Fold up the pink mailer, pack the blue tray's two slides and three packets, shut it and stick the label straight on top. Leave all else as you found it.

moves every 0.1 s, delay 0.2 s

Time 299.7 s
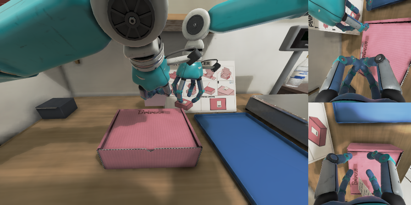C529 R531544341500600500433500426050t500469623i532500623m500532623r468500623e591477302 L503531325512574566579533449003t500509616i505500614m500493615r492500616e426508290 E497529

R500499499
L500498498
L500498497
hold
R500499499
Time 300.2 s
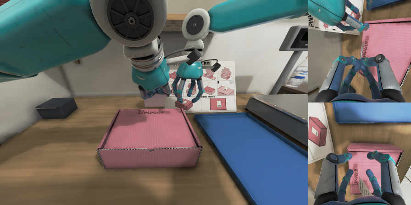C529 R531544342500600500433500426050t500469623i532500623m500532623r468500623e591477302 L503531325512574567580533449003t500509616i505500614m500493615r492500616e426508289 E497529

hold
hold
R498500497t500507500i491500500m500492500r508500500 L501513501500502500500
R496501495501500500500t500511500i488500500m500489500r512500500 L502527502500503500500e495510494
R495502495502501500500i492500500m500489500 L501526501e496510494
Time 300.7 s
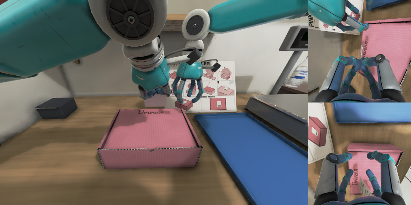C529 R531545341500600500433500426050t500469623i532500623m500532623r468500623e591477302 L503532325513574567579533449003t500509616i505500614m500493615r492500616e426508289 E497529

R495501495502501500500t500508497i486500494m500487495r513500495 L501519498e498509495
R495502495502501500500t500502500i497500500m500498500r503500500 L501516491e499510495
R493502496502501500500t500507498i489500496m500490496r510500496 L500516486t500489495i485500491m500517490r519500488e499511494
R487503495t500515493i479500488m500479489r521500488 L500517483i484500490e499512493
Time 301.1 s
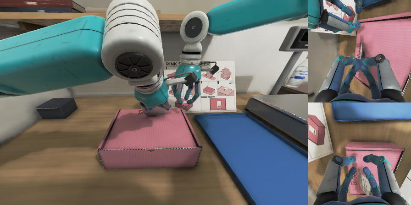C529 R529546340500600502432502426024t500481621i518500621m500518621r482500621e590477302 L503543325514574566578533447003t500509616i506500615m500493615r492500616e424512287 E497529

R481504495501500500500t500501500i497500500m500498500r502500500 L501518484m500517489r519500487
R478506496t500494504i510500505m500508505r491500505 L501518487501500500500t500490494i485500489
R477507496t500490505 L500518489502500500500t500492495i487500491m500514490r516500488
R477507495i509500503 L500517492502500500500t500495497i490500494m500511493r513500491
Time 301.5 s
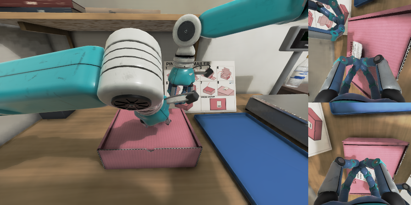C529 R523548338500600504432503427009t500488619i508500618m500510618r491500618e587478303 L504551318514574566578533447002t500508617i505500616m500493617r492500618e424517284 E497529

R476507495m500503501 L500514495502500500500t500496497i492500495m500509494r511500492
R469513494 L500507498t500497498i493500496m500508495r510500494
R465520493r499500500 Lt500498499i495500497m500507496r508500495
R475521494 Lm500506496
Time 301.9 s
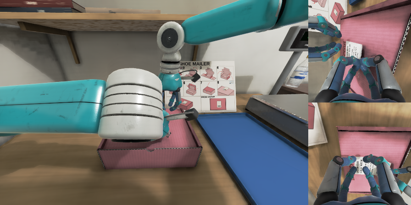C529 R512552337500600504432503427026t500480623i520500623m500519623r481500623e578482304 L504558316514572568578535448002t500509617i506500616m500493617r492500618e424522281 E497529

R488518496e486509498 Lt500498499m500506497r507500496
R497510498 Li496500498m500505497
Lt500499499r506500496
Li497500498
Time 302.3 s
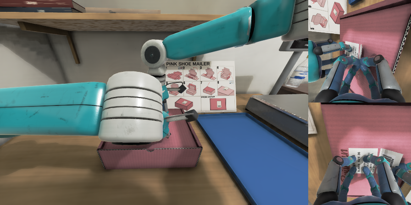C529 R503561335500600504432503427026t500480623i520500623m500519623r480500623e567487303 L504558316514572568578535448003t500509618i506500616m500493617r492500618e424522281 E497529

Rm500501500 Lm500504498r505500497
hold
Li496500498m500505497
R501500499 Lt500495498i492500497m500508496r509500495
R501502499
hold
Lt500496498i494500496m500507496r508501495
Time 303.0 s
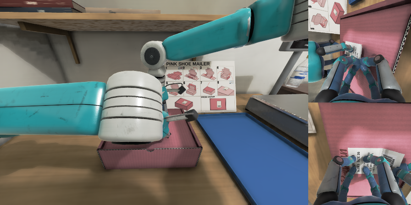C529 R503561335500600504432503427026t500480623i520500623m500519623r480500623e567487303 L504558316514572568578535448003t500509618i506500617m500493617r493500618e424522281 E497529

R500503499 Lt500497499i495500498m500506498r506501497
Ri500500501 Lt500498500i497500499m500504499r505501498
Rm500501501 Lt500499500i498500499m500503499r504501498
Lt500501500i499500500m500501499r502501499
Lt500502501i502500501m500499500r499501500
Lt500501500i501500500
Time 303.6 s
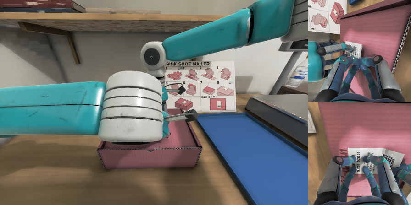C529 R503561335500600504432503427026t500480623i520500623m500519623r480500623e567488303 L504558316514572568578535448004t500509619i507500618m500492619r493500619e424522281 E497529

Ri501500501 Lt500499500i499500499m500501500r501500500
Rm500502501 Lt500501500i500500499m500499500r499500500
Lt500503500i502500500m500498500r497500500
Lt500504500i503500500m500497500r496500500
Lt500511502i510500502m500490502r488500502
Lt500516504i512500503m500489503r483500504
Rr499500501 Lt500519506i512500504m500489503r479500506
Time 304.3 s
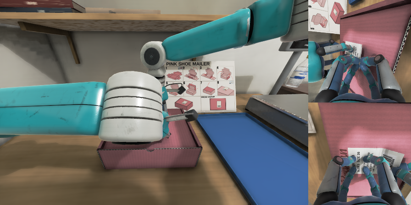C529 R503561335500600504432503427026t500480623i520500623m500519623r480500623e567488303 L504558316514572568578535448008t500510618i510500618m500489619r491500618e424522281 E497529

Rt500501500 Lt500522507i509500503r476500507
Lt500523507m500495502r474500507
Rm500503501 Lt500522506i503500501r483500505
R500503499t500499500 Lt500515503r501500500
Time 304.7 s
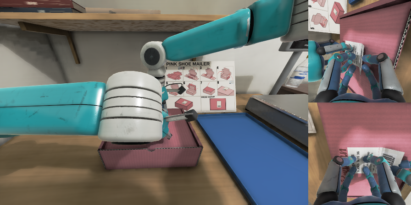C529 R503561335500600504432503427025t500480623i520500623m500519623r481500623e567488303 L503558316514572568578535448031t500522621i522500622m500478622r477500622e424522281 E497529

Rt500499500 L502498500t500511502m500499500r507500499
Rr497500501 Lt500509502i501500500r507500499
Ri502500501 L503497500t500507501
Lt500494499
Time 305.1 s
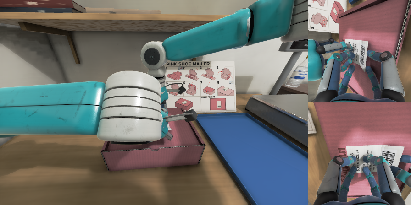C529 R503561335500600504432503427026t500480623i520500623m500519623r481500623e567488303 L503558316514572568578535448044t500533624i524500623m500475623r472500624e424522281 E497529

Lt500489498
Rm500504501 L500498499t500489498
Rr496500501
Lt500495498i494500498m500505498r506500498
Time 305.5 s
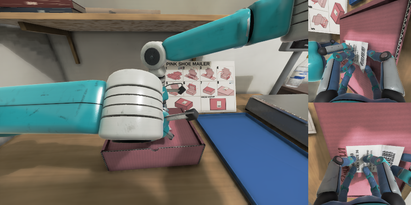C529 R503561335500600504432503427026t500480623i519500623m500519623r481500623e567488303 L504558316514572568578535448041t500530624i525500623m500475623r474500623e424522281 E497529

L499499500t500499500i501500500m500499500r501500500
Li501500500r499500500
Li503500501
Ri503500501
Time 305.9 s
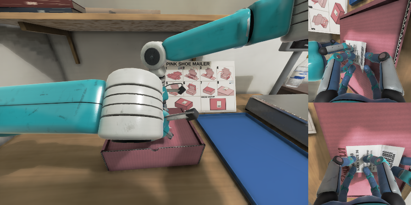C529 R503561335500600504432503427027t500480623i519500623m500520623r480500623e567488303 L504557316514572568578535448035t500525623i523500622m500477622r477500623e424522281 E497529

hold
Rm500503502 L500499501
Le500497502
L500499500
hold
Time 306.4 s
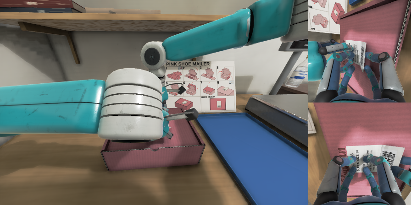C529 R503561335500600504432503427027t500480623i520500623m500520623r480500623e567488303 L504557316514572568578535448038t500526623i525500623m500475623r475500623e424522281 E497529

hold
hold
L500499498
L500498495
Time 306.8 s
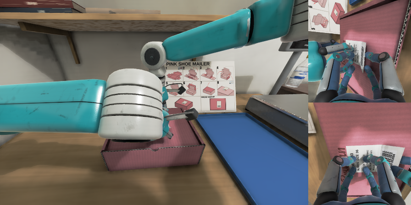C529 R503562335500600504432503427026t500480623i520500623m500520623r480500623e567488303 L504557316514572568578535448038t500526623i525500623m500475623r475500623e424521282 E497529

L500498494
L500498494
Rr498500502 L500498494
L501498494
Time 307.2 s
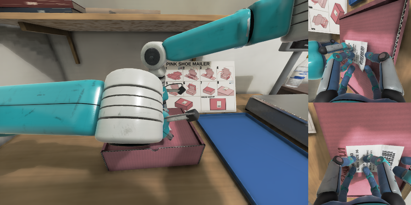C529 R503561335500600504432503427026t500480623i520500623m500520623r480500623e567488303 L504557315514572568578535448038t500526623i525500623m500475623r474500623e424522281 E497529

L501498494
L500498494
L500498494
Rr497500501
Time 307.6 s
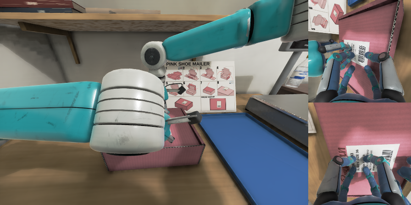C529 R503561335499600504432503427026t500480623i520500623m500520623r480500623e567488303 L504557312514572568578535448038t500526623i525500623m500475623r474500623e425523281 E497529

hold
hold
L497491481498499502500t500501500i501500500m500499500r499500500e503499501
L493484461494499504500e507502499
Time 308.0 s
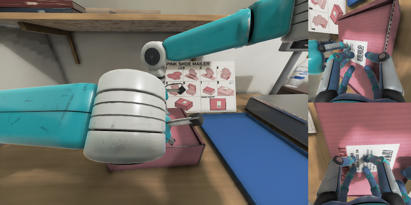C529 R503561335499600504432503427026t500480623i520500623m500520623r480500623e567488303 L504557311514572568578535448038t500526623i525500623m500475623r474500623e425523281 E497529

Rm500503501 L484490455487498508500e506506496
L475502458481496512500i501500500e503510493
Ri501500501 L477517468483496511500e499513490
Rr497500501 L485530479489498507500e495515487
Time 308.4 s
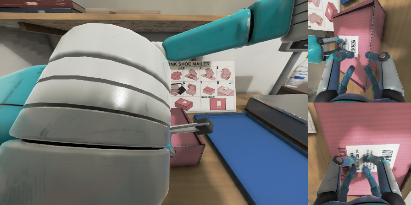C529 R503562335499600504432503427026t500480623i520500623m500520623r480500623e567488304 L500553298508579561577534446039t500526623i526500623m500474623r474500623e426524280 E497529

L492537493495499504500e492512488
L497535504e493508491
L499523513e494502497
L499511517
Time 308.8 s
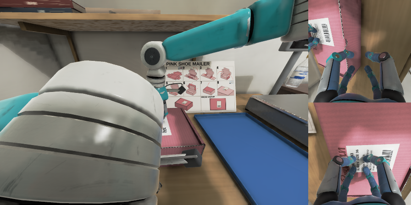C529 R503561335500600504432503427027t500480623i520500623m500520623r480500623e567488304 L493565288497588547575533443040t500527623i527500623m500474623r474500623e425529275 E497529

L499503512
L500500504
hold
hold
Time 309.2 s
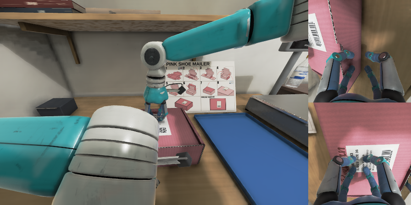C529 R503561335500600504432503427027t500480623i520500623m500520623r480500623e567488303 L493572293497588547575533443039t500527623i526500623m500475623r474500623e423530275 E497529

R501503498500499500500t500494500i509500500m500510500r491500500 Lm500498501
R504502496500497500500i511500500m500512500r489500500 Li502500501
R505502492499496500500t500493500i513500500m500514500r487500500
R503502489t500492500i515500500m500515500r486500500
R501502486i513500500m500512500r489500500
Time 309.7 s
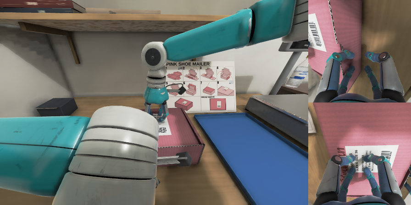C529 R504562334499600505433503426036t500476623i524500623m500525623r475500623e568488304 L493572293497588547575533443039t500527623i525500623m500474623r474500623e423530275 E497529

R501502485t500495500i505500500m500503500r492500500 Lm500498501
R501503485t500499500i499500500r497500500
R501502485t500507498i488500498m500488498r512500498 Li503500500
R502502484t500518494i475500492m500475492r528500492 Lm500498500
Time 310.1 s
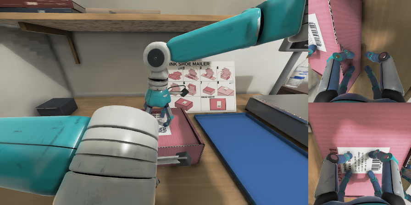C529 R505562329499600504434503425056t500468623i537500623m500538623r462500623e571487304 L493572293497588547575533443039t500527623i526500623m500474623r474500623e423530275 E497529

R502502484t500525489i465500484m500465484r539500483
R501501485t500516493i475500488m500475488r528500488 Lm500498500
R500500486t500484506i517500507m500516507r484500507
R501501489m500524511
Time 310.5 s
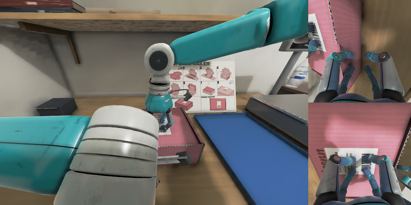C529 R505563323499600504434502425018t500484618i514500616m500515616r484500616e573488303 L493572294497588547575533443040t500527623i527500623m500473624r474500623e423530275 E497529

R501501494 Lm500499500
R501503498t500488504i512500503m500511503r488500503 Li501500501
Rt500491502i509500502m500508502r491500502 Lm500501500
Rt500491502i508500502m500507502r491500502
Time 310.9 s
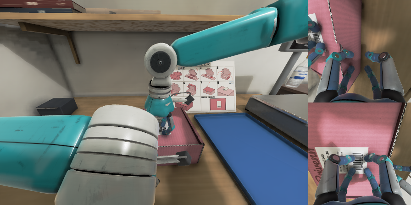C529 R505563319499600504435503424038t500474622i525500622m500526622r475500622e574488304 L493572294497588547575533443041t500527623i527500623m500472624r474500623e423530275 E497529

Rt500491502i508500502m500507502
Rt500492502i508500502m500507502r492500502
R504495499t500484501i516500501m500514500r484500501 L497492493i499500500
R508476499t500475500i523500500m500523500r475500500 L493480480
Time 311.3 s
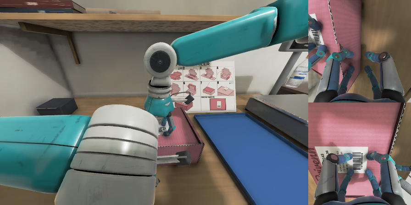C529 R505562319499600504435503424048t500469623i530500622m500531623r470500622e574488304 L493572294497588547575533443040t500527623i528500624m500473623r474500623e423530275 E497529

R519464497t500484499i515500499m500516499r481500499 L485470476i499500499
R535468492499500500500t500497499i505500499m500506499r494500499 L473464483e481492503
R547477490t500505500i498500500m500498500r503500500 L463465494499503502500t500508500i507500500m500492500r492500500e468483507
R551481490498500500500i497500500m500497500 L457472502496510505500t500516500i516500500m500484500r483500500e457473508
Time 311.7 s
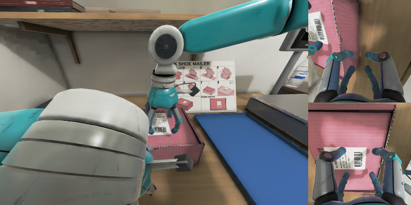C529 R509554318499600504435503424086t500448623i549500624m500548624r450500623e579483304 L490564287497588547575533442040t500527623i527500624m500473623r474500623e421530274 E497529

R551482489t500503500 L454479506494517508500t500518500i518500500m500482500r481500500e447456511
R551482489498500499500 L451483508494521509500e442438510
R552482490 L449485510493523510500e440437498
R551483490498500500500 L449486510492523510500e444446483
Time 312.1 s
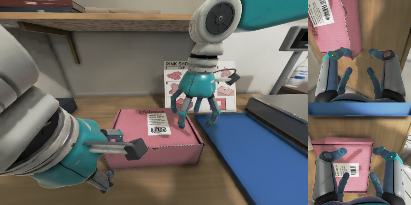C529 R530546314499600502434501425080t500453623i547500623m500547623r453500623e600476299 L472552287498590543564534431066t500540623i539500624m500461624r461500624e403518278 E497529

R540486491 L461488507494518508500i502500500e459462481
R519493495 L481494503e482482490
L496498501e496496498
hold
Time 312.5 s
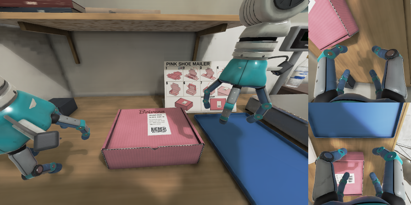C529 R551539310499600500434500425080t500454623i547500623m500547623r453500623e619469289 L451547291498594534534533412078t500546623i546500623m500455624r454500623e380495273 E497529

L500499500500500500500
R500498498
hold
hold
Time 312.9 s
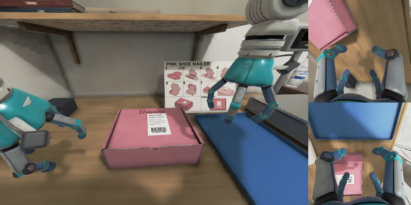C529 R552539310499600500434499424080t500454623i547500623m500547623r453500623e620469288 L450547291498594534533533411078t500546623i546500623m500454624r454500623e379493273 E497529

hold
hold
hold
hold
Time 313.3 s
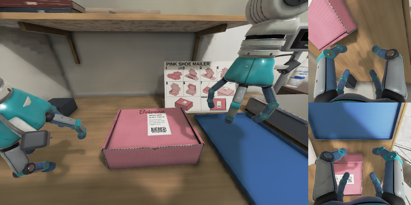C529 R552539310499600500434499424080t500454623i547500623m500547623r453500623e620469288 L450547291498594534533532411078t500546623i546500623m500454624r454500623e379493273 E497529

hold
hold
hold
hold
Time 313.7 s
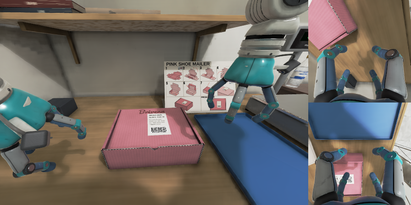C529 R552539310499600500434499424080t500454623i547500623m500547623r453500623e620469288 L450547291498594534533533411078t500546623i546500623m500454624r454500623e379493273 E497529

done
